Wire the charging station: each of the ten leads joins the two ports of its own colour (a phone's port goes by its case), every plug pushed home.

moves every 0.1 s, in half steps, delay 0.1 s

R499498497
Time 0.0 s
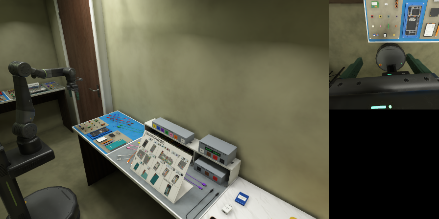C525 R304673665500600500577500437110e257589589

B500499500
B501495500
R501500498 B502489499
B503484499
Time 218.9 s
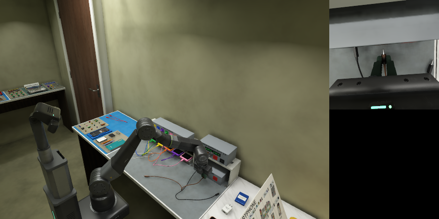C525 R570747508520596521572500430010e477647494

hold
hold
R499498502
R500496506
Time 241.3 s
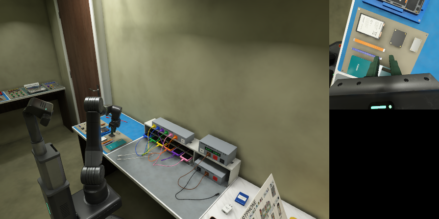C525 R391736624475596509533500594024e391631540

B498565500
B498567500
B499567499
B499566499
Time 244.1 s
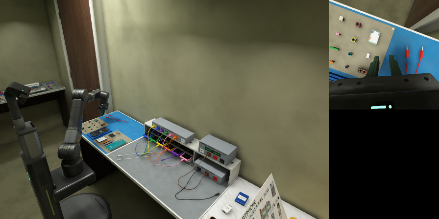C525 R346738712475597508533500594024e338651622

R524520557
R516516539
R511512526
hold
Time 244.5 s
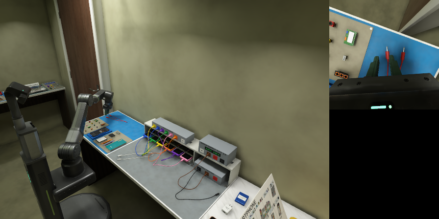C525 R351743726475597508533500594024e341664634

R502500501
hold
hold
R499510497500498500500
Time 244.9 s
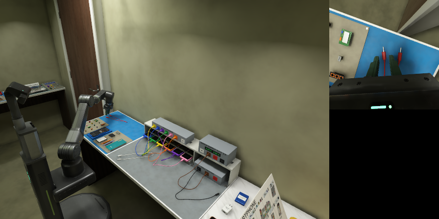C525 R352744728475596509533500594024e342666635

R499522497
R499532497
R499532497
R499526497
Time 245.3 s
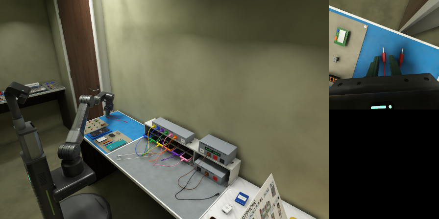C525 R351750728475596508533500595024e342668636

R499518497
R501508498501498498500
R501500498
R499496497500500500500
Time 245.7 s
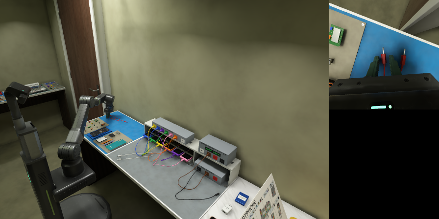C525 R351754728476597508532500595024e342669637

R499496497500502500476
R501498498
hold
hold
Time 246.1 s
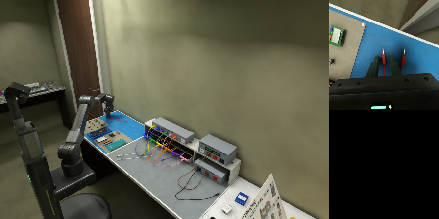C525 R351754728476597508533500595024e341669637

hold
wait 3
R495478491
R492456488
R503428486500512496500
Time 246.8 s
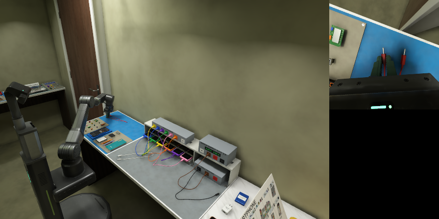C525 R351752727476597508533500595010e341668636

R522412489497526490500
R539396490498540484500
R551394491497550481500
R558390491498554484500
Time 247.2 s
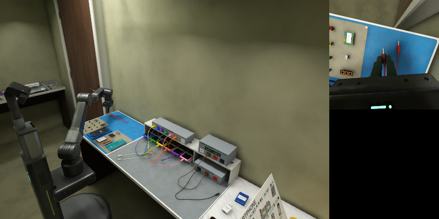C525 R355734725485598511549498587010e340660630

R558392491500556489500
R558392491507556494500
R558396491513556499500
R554396490521556502500
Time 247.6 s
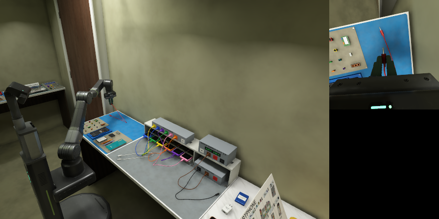C525 R368710724499599516581492559010e342655626

R553396487526554504500
R545390484528550505500
R540386482527548507500
R532384481529544510500
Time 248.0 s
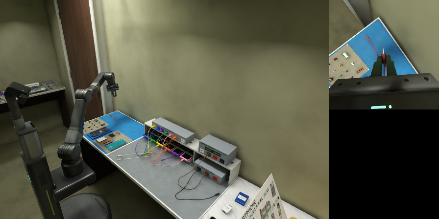C525 R380687722506594532597488519010e345647617

R526382478530538510500
R523380475530536510500
R520382473530536510500
R516386476531532508500
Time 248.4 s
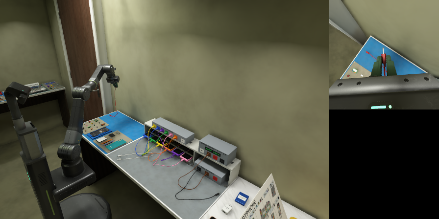C525 R386661717511586550599495486010e345639607

R515390478530530510500
R513398479530526512500
R508408480530522512500
R506416481530518512500
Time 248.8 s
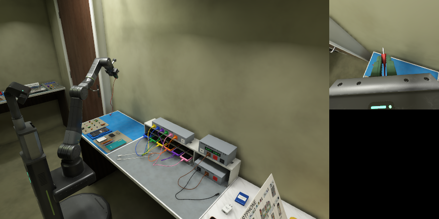C525 R389637713518574565593510463010e345635599

R505420483529516510500
R504424484529514508500
R502424486530512506500
R501422481530512501500
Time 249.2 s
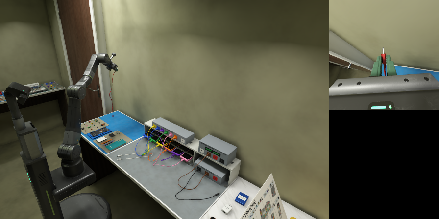C525 R391619710522560577586526456010e344631592

R501422477527512498500
R497422454522512498500
R492426425513512499500
R486444397502510501500
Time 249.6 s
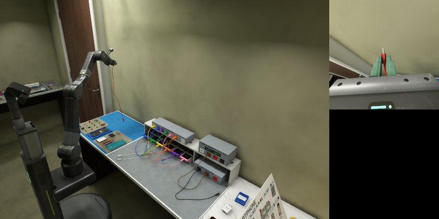C525 R390600702530542585581536454010e340626580

R483468385490508504500
R480484379482504506500
R479492379478502506500
R479494379476502505500
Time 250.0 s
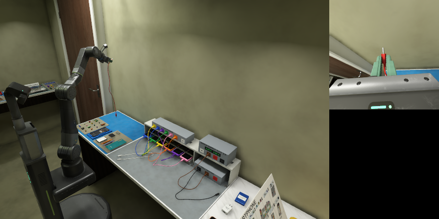C525 R387594680533548581578535448010e337622566

R480494381474502505500
R482494391475502503500
R484494403478502502500
R485496420482500501500
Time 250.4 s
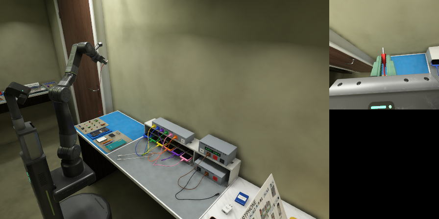C525 R383593654533562571576527441010e334621554

R489496437485500500500
R493498454489500500500
R495498470494500500500
hold
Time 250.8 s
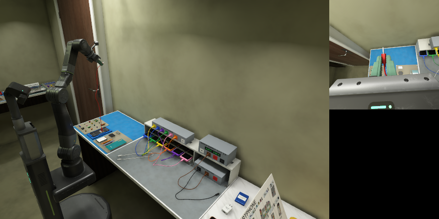C525 R380592640533570564576521438010e333620549

R500500496
hold
hold
hold
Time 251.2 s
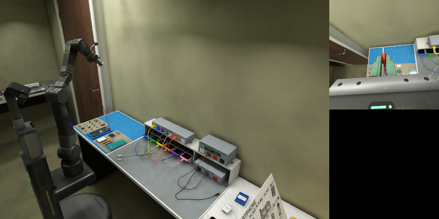C525 R380592638533570563576520438010e333620548

hold
R501500503
hold
hold
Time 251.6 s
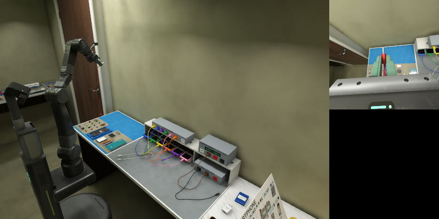C525 R380592638533570563576520438010e333620548

hold
hold
hold
hold
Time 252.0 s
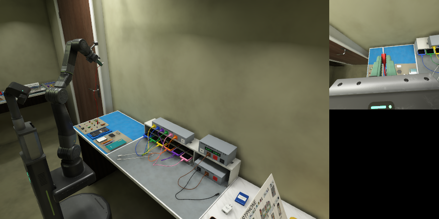C525 R380592638533570563576520438010e333620548

hold
hold
hold
B500499500
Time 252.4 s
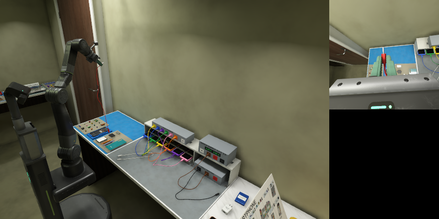C525 R380592638533570563576520438010e333620548

B500494500
B500487500
B500479500
B501472500
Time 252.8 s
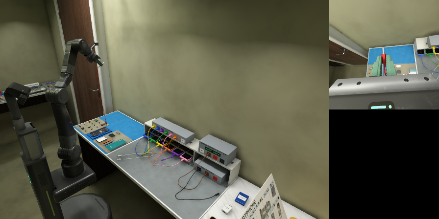C525 R382592637533570563576520438010e335620547

B501465500
B501459500
B500453500
B501448500
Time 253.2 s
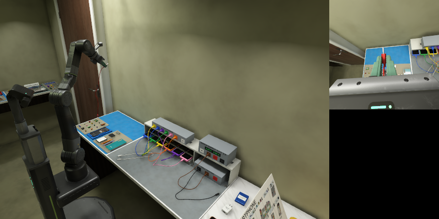C525 R393592626533570563576520438010e346620536

B501444500
B501439500
B501435500
B501433500
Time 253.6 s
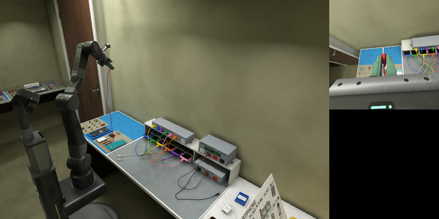C525 R411592609533570563576520438010e364620519

B501432500
B501430500
B501430500
B501430500
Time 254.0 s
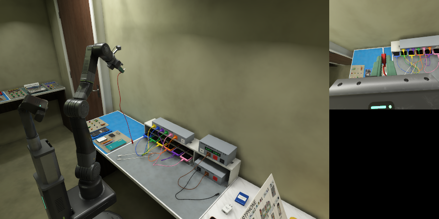C525 R433592588533570563576520438010e386620498

B501432500
B501434500
B501437500
B501440500
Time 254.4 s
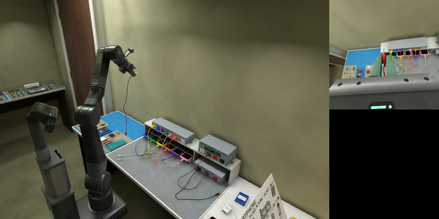C525 R455592567533570563576520438010e408620477

B501445500
B501450500
B501456500
B501461500
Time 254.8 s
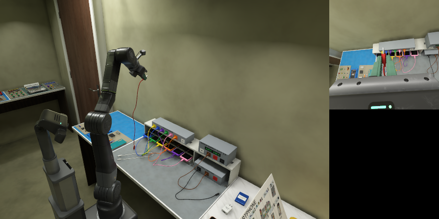C525 R474592550533570563576520438010e426620460

B500468500
B500475500
B500483500
R497500503 B500490501
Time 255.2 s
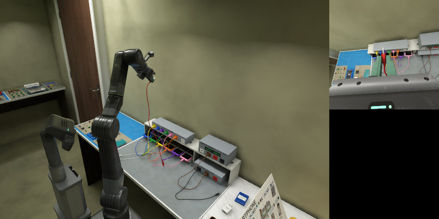C525 R484592539533570563576520438010e437620450

hold
hold
hold
hold
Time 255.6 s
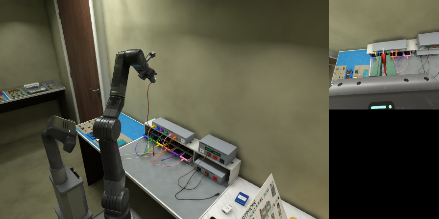C525 R486592538533570563576520438010e439620448

hold
hold
hold
hold
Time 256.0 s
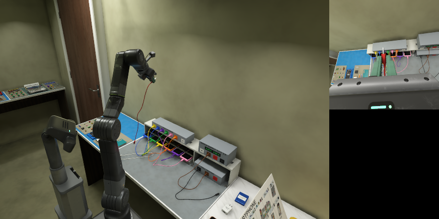C525 R486592538533570563576520438010e439620448

hold
hold
hold
hold
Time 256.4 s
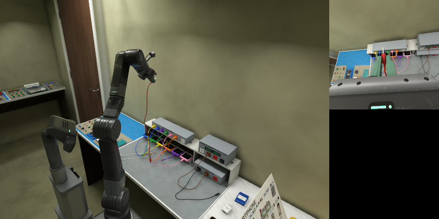C525 R486592538533570563576520438010e439620448

R503518493495500502500
R509540484490502504500
R516562472484502508500
R521582465478504511500
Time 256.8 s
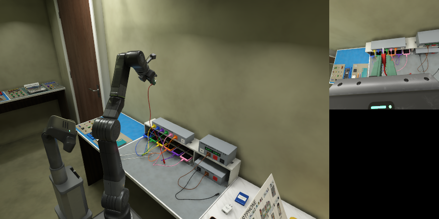C525 R486596537532573560576519437010e438620446

R523598460474504511500
R524606458469502511500
R527606457469502511500
R531606457470502509500
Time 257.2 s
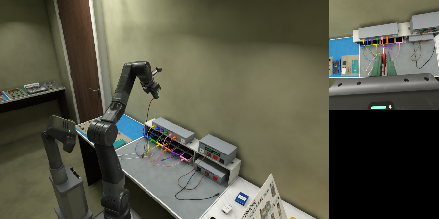C525 R491617528527586545573512433010e436621439

R540602456475500507500
R548598457482500506500
R558592459488500504500
R568588461493500501500
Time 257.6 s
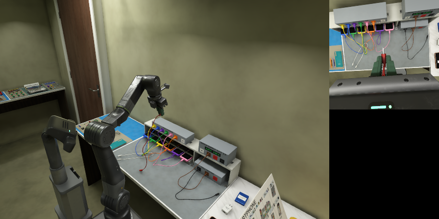C525 R500640519521594528572505431010e433621437

R573586461496502500500
R573586461496502498500
R570586462496500498500
R572586463496500498500
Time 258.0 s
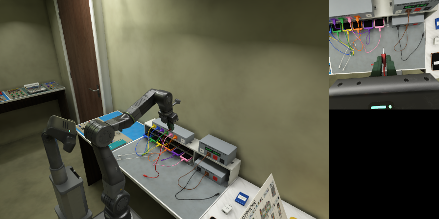C525 R516660510520595524572503430010e432621440

R574584463496500498500
R575584466496500498500
R578584469
R581582473498502499500
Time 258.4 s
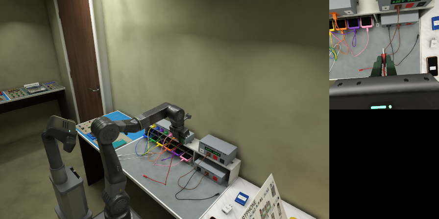C525 R532679502520595522572501431010e438620447

R582582475
R585580479
R585580479
R582580480
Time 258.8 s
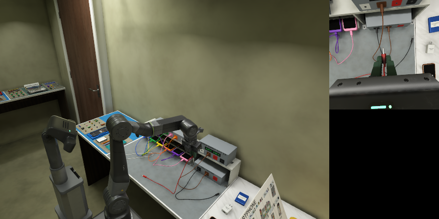C525 R550698496520596521572500430010e453622455

R577584480
R572590482
R556598486
R538604492
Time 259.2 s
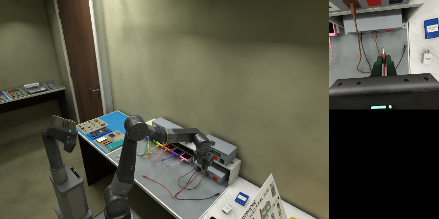C525 R568717492520596521572501430010e472627461

R526600500
R523588507
R525564517
R526544526
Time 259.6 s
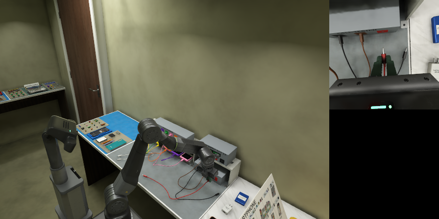C525 R576742492520596521572500430010e489635467

R521526524
R513516516
R505506509
hold
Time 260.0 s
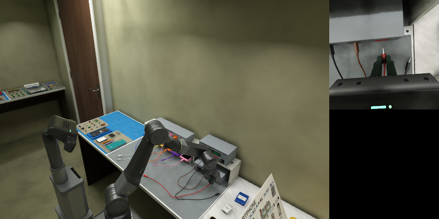C525 R580747496520596521572500430010e493638470

hold
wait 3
R496496500
hold
hold
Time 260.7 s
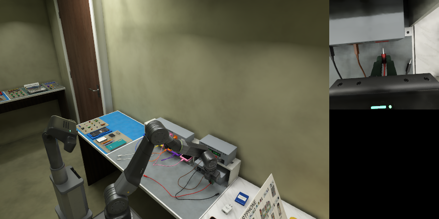C525 R580747496520596521572500430010e493638470

hold
R499498502
R501498503500498500500
R504498506
R506498507
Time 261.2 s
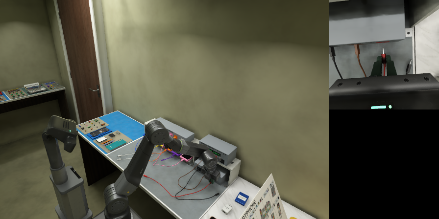C525 R581747497520596521572500431010e493638470

R505498509
R505498509
R506498507
R504498506
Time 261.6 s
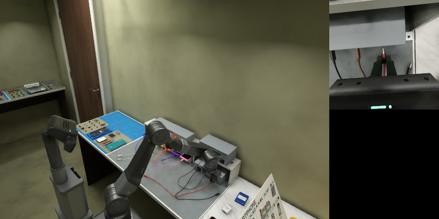C525 R582747499520596521572500431010e494639471

R504498506
R505498509
R505498509
R507498509
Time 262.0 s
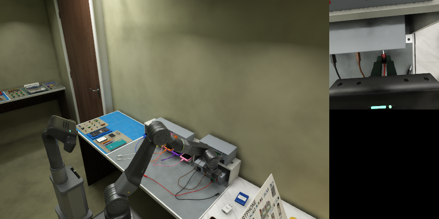C525 R584747500520596521572500431010e496640472

R509498510
R509498510
R510500513
R512500514
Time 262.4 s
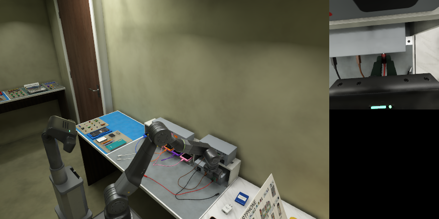C525 R585747501519596520572500431010e497641473

R515500517
R517500518
R517500518
R518500520
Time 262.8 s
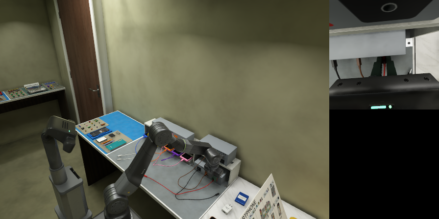C525 R585747502518596519572501431010e498642474

R501500503500500500500
hold
hold
hold
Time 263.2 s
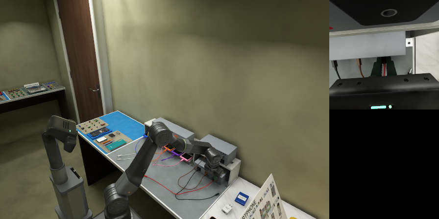C525 R585747502517597519572501431010e498642474

hold
hold
R498502499
R494502498
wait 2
